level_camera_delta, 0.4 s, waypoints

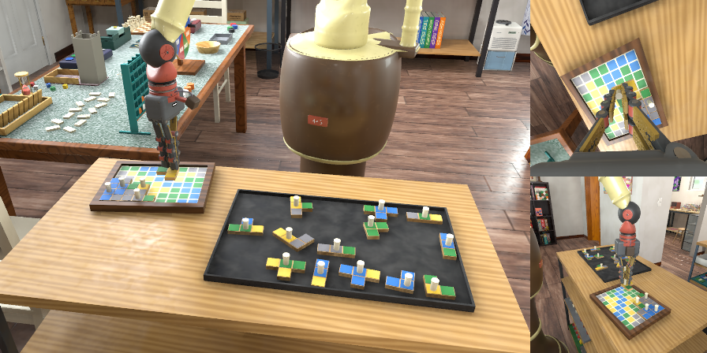R -231 566 1043, 2 100 0, -41 0 -91, 11. Camera 668, 0 51 86, 100 0 0

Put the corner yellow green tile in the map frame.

R450510524500499501489
